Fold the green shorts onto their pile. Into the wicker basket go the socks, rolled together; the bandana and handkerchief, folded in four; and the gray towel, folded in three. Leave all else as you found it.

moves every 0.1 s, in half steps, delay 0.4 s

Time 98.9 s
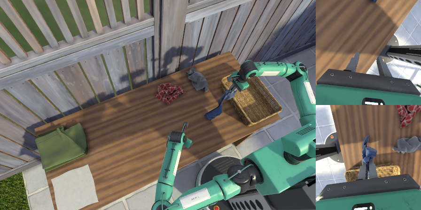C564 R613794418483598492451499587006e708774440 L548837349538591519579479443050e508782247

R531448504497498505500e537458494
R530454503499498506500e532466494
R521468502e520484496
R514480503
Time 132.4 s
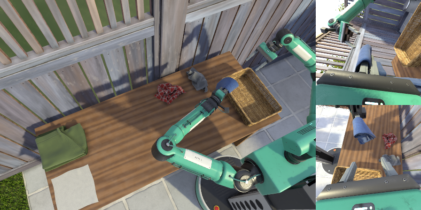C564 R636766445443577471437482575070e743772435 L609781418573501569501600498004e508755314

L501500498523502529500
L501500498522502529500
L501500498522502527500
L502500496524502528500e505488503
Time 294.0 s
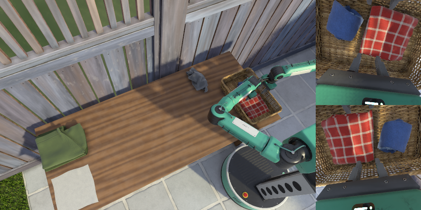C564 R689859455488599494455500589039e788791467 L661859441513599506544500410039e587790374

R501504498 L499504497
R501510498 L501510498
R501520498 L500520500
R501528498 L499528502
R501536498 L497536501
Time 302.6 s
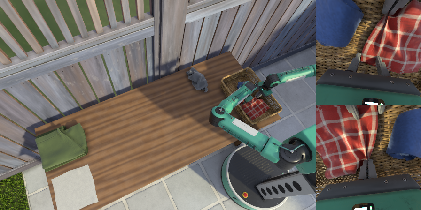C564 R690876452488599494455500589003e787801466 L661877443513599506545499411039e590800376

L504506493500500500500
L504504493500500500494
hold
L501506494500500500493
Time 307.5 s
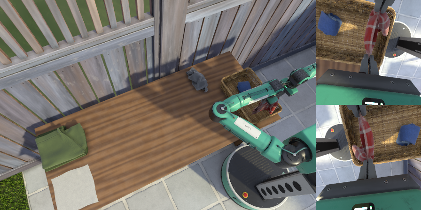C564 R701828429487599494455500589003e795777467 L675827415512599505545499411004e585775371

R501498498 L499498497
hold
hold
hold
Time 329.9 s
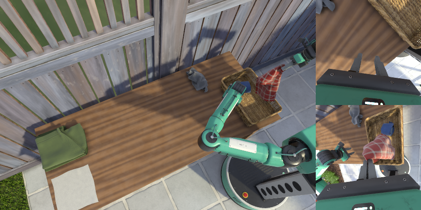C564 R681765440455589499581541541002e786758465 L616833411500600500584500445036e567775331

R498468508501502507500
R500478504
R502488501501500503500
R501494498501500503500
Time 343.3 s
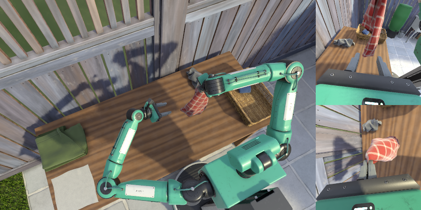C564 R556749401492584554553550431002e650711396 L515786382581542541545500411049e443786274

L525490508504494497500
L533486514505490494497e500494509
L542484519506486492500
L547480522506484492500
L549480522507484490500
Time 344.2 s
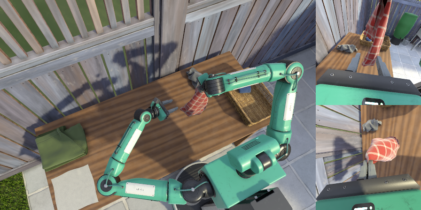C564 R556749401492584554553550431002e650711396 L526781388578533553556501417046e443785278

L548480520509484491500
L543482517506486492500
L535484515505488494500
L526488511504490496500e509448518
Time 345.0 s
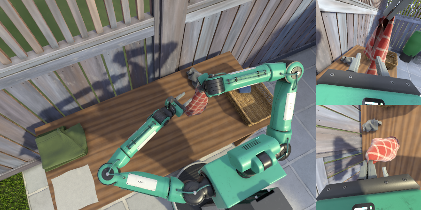C564 R556749401492584554553550431002e650711396 L543775397568518571572501430042e445769288

hold
hold
hold
hold
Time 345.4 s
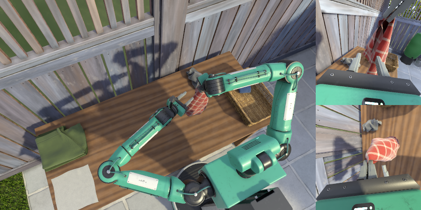C564 R556749401492584554553550431002e650711396 L544774397568517571572500431042e446767288

L505498498
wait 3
L506496501500496500497
L508494502500494500500
L513490502499490502500e503496513
L512484504499484502495e502512519
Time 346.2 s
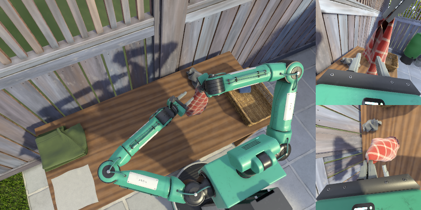C564 R556749401492584554553550431002e650711396 L545774397568517571572500431042e446766288

L513476506502480501500e504526529
L512476508503478499497e504532533
L512476508503480499500e507522535
L512478508500482500500e509514536
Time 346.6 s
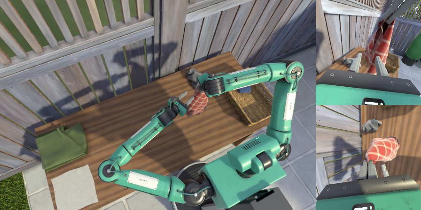C564 R556749401492584554553550431002e650711396 L546773398564518575576500435033e446766291

L515484510500486500500
L516490513500490500500
L517498515
L514500516502498501500
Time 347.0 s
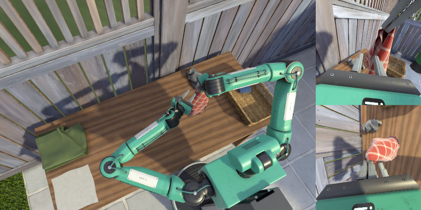C564 R556749401492584554553550431002e650711396 L548768400552517583585500447031e447771298

L512502513
L510500507
hold
hold
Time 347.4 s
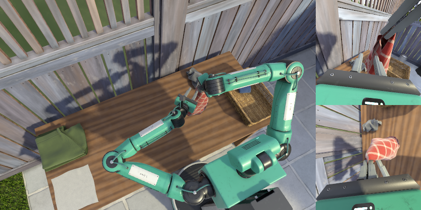C564 R556749401492584554553550431002e650711396 L551767403547518586588500452031e449772304

hold
hold
hold
L500500500
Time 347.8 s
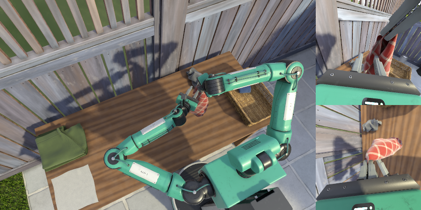C564 R556749401492584554553550431002e650711396 L552767404547517587588501452031e450772306

hold
hold
hold
hold
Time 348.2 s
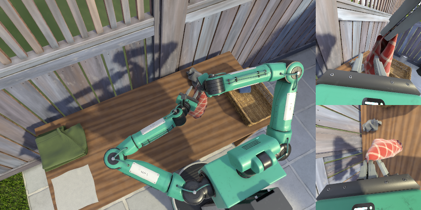C564 R556749401492584554553550431002e650711396 L552767404547517587588501452031e450773306

hold
hold
hold
hold
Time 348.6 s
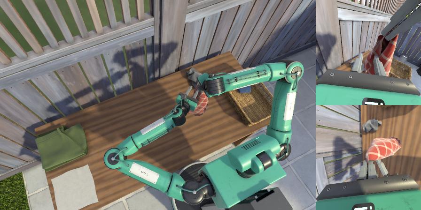C564 R556749401492584554553550431002e650711396 L552767404547517587588501452031e450773306

hold
hold
hold
hold
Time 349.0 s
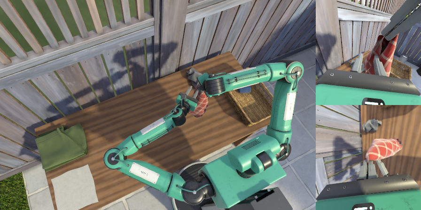C564 R556749401492584554553550431002e650711396 L552767404547517587588501452031e450773306

hold
hold
hold
hold
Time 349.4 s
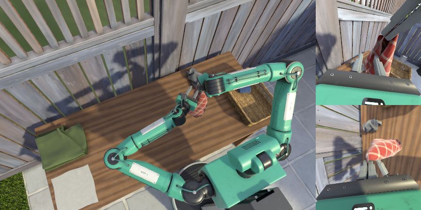C564 R556749401492584554553550431002e650711396 L552767404547517587588501452031e450773306

hold
hold
hold
hold
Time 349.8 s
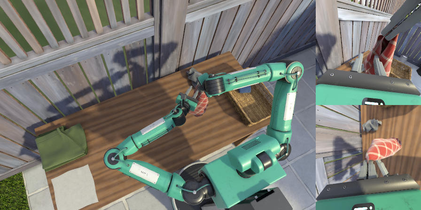C564 R556749401492584554553550431002e650711396 L552767404547517587588501452031e450773306

hold
hold
L503500499
L504502502
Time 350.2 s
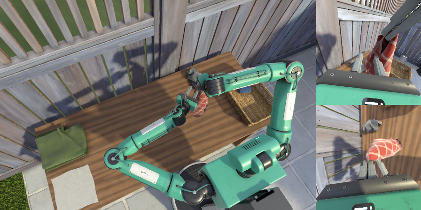C564 R556749401492584554553550431002e650711396 L552767404547517587588501452031e450773306

L505508507498500499500
L506512510
L506514510
L506514510501500498500
L507514508
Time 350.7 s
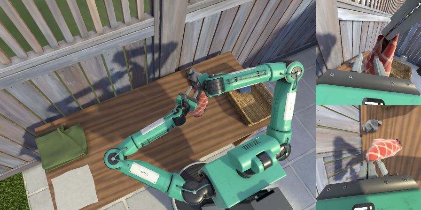C564 R556749401492584554553550431002e650711396 L552768405547517587588501452031e450773306

L507516508
L505516507
L505514507
L504510504
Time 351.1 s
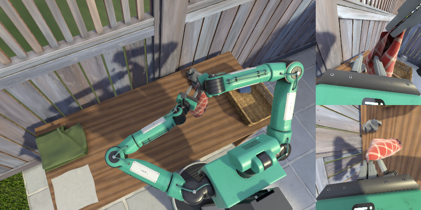C564 R556749401492584554553550431002e650711396 L552771408547517587588499452031e451777309

L504506502
hold
hold
hold
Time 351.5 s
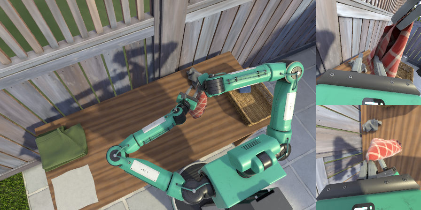C564 R556749401492584554553550431002e650711396 L553775409547517586588499452031e452779310

hold
hold
hold
hold
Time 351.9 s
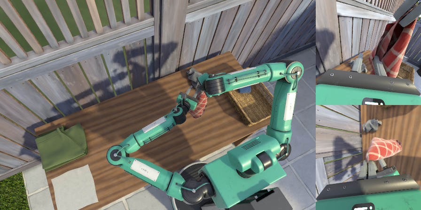C564 R556749401492584554553550431002e650711396 L553775410547517587588499452031e452780310

hold
hold
hold
hold
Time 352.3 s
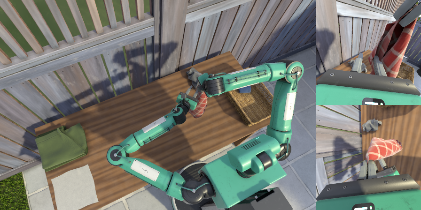C564 R556749401492584554553550431002e650711396 L553775410547517587588499452031e452780310

hold
hold
L503500499
L503504499499500502497
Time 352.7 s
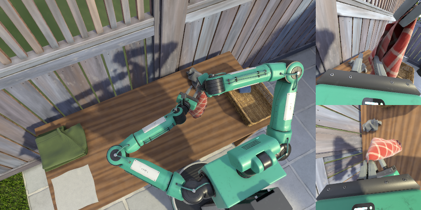C564 R556749401492584554553550431002e650711396 L553775410547517587588499452031e452780310

L504506500
L504508502500500500495
L505510503
L506510501500500500486
L508506497
L507502495501500503492
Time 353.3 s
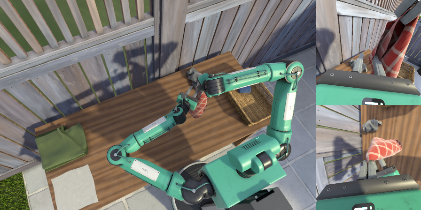C564 R556749401492584554553550431002e650711396 L554777410547518586588500452023e452781311

L506500496
L505500498500500500500e503494504
hold
hold
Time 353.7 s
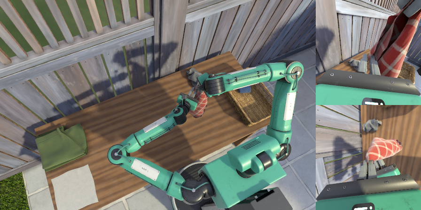C564 R556749401492584554553550431002e650711396 L554779410547518586588500452002e452782312

L502496496
hold
hold
hold
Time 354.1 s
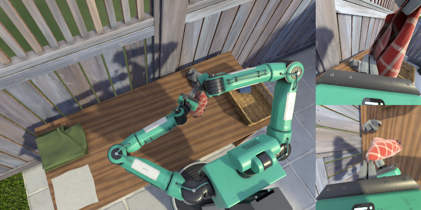C564 R556749401492584554553550431002e650711396 L555779410547518586588500452002e452781312

hold
hold
hold
hold
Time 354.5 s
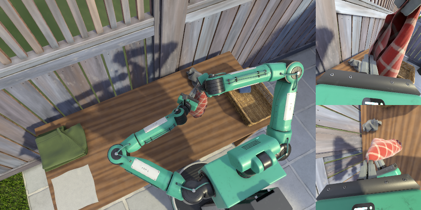C564 R556749401492584554553550431002e650711396 L555779410547518586588500452002e452781312

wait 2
R504500500500496500500 L500498504498500504500
R505500503500492500500 L496496509496502507500
R506502505501484498500 L491494518494504513500
R507504508500478496500 L487494522489504517500
R511506510501474494500 L483492525488504519500
R511506510501472494500 L481490524487506521500
R509506509503470495500 L480492521487506521500
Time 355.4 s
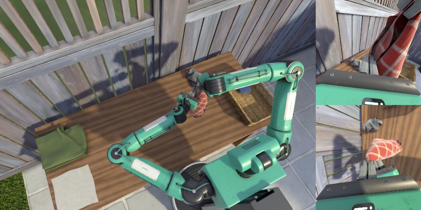C564 R556750402489584554557549434002e652712398 L553778412547522585587503451002e452776312

R509504509501470494500 L479490514487504521500e516424495
R510504512501470494500 L476492508487504521500e517432493
R510506512501472494500 L476492504488506523500
R508506511503472495500e523520512 L476492499489506521500
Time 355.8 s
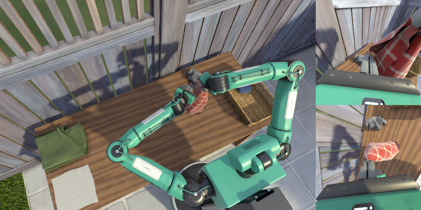C564 R558751404484584552570547446002e656715400 L550777417547534582585510448002e454763311

R508506511501472494500e523518512 L477490497487506521500
R509506509501472494500 L479490494487506521500
R509506509501470494500 L481488488487506521500
R508506511503470495500 L484484483487504521500
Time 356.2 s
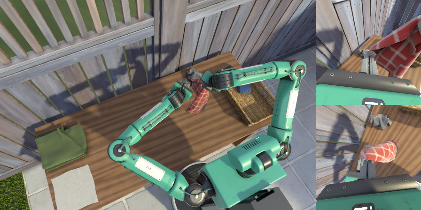C564 R559753407477585548582544463002e661720404 L544775419543548577580518444001e457749309

R508504511501472494500 L487480478487504521500
R509504509501472494500 L486480475489506521500
R509504509501472494500 L486480475489506521500
R508506511503470495500 L486480475487506522500e514470498
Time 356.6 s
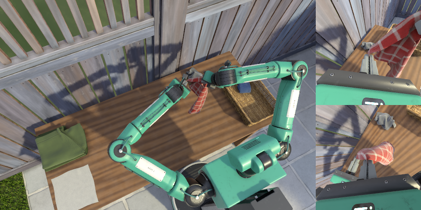C564 R561754409471585543590540482002e666724406 L539773418538560570575524439001e458744308

R508506511503472495500 L489478477487506521500
R509506509501472494500 L496476476487504521500
R509506509501470494500 L501476476489504521500
R508506511501470494500e514520507 L507474477489506521500
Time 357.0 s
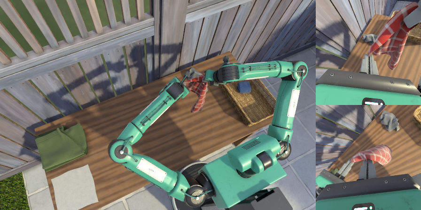C564 R562756412466587537594535504002e670730410 L536769413529573562568530433001e461738307

R510506512501472494500 L509476478487506521500
R509504509501474494500 L512476477487506521500
R507504508503474495500 L511476479490504520500
R505502507502480496500 L508480484493502514500
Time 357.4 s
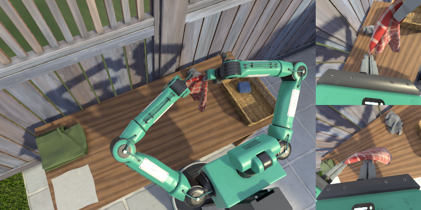C564 R564758415463588529592531524002e673735411 L535764408520581555560534428001e465731307

R504502504501488498500 L504486488496502509500
hold
R501500498501500498500 L498496495499500502500
hold
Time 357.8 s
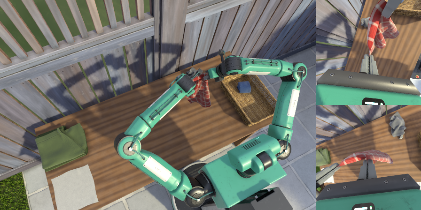C564 R565759417462589524588527540002e675738412 L538760405511587548554536424001e469726309

hold
hold
hold
hold
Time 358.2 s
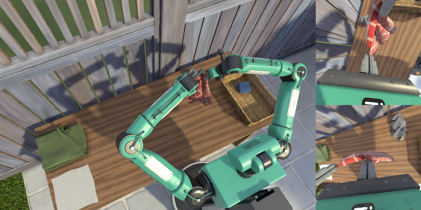C564 R565759417461589522586527543002e675739413 L538759404508588547552536422001e472724310

hold
hold
hold
hold
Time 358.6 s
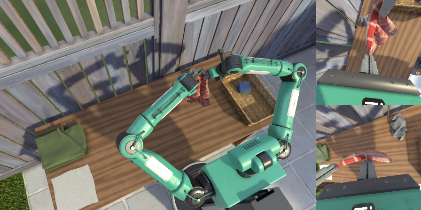C564 R565759417461589522586527543002e675739413 L538759404508588547552536422001e472724310

hold
hold
hold
hold
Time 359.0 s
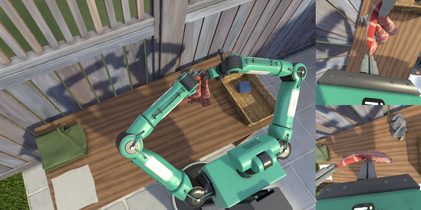C564 R565759417461589522586527543002e675739413 L538759404508588547552536422001e472724310

hold
hold
hold
hold
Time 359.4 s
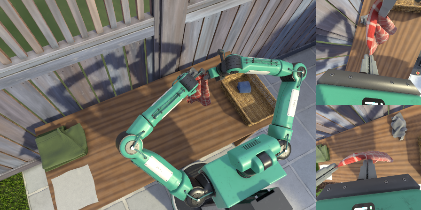C564 R565759417461589522586527543002e675739413 L538759404508588547552536422001e472724310

hold
hold
hold
hold
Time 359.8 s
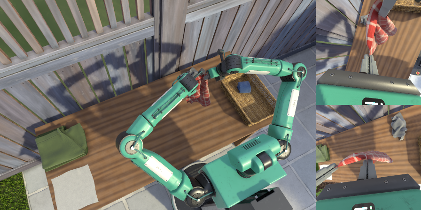C564 R565759417461589522586527543002e675739413 L538759404508588547552536422001e472724310

hold
hold
hold
hold
hold
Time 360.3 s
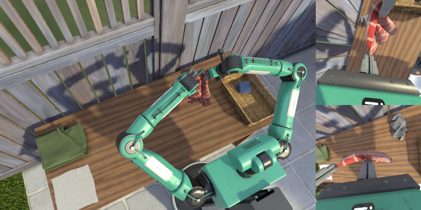C564 R565759417461589522586527543002e675739413 L538759404508588547552536422001e472724310

hold
hold
hold
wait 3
R501498498500500500500
